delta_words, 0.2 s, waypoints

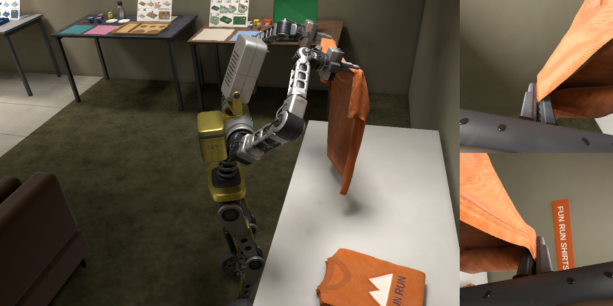R 410 638 1408, 94 32 8, 32 -95 3, 3. L 379 638 1746, 95 31 8, -31 95 -2, 3. Base. Camera 2133, -5 57 82, 100 9 0

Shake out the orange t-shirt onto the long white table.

R right 0 tipaway 0 close 3 L right 0 tipaway 0 close 3 B501500514
